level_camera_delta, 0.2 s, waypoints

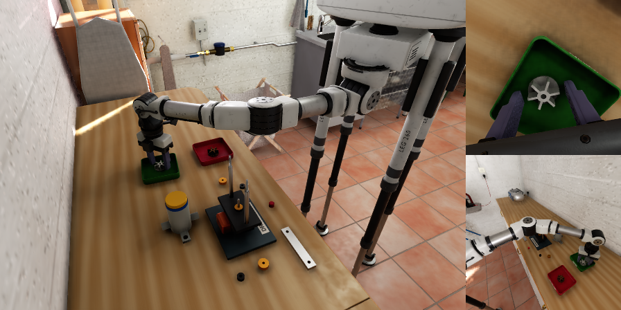R -269 612 784, 0 100 0, 89 0 -46, 56. Base. Camera 1561, -1 60 80, 100 2 0

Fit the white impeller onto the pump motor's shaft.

R501501500 B500500500
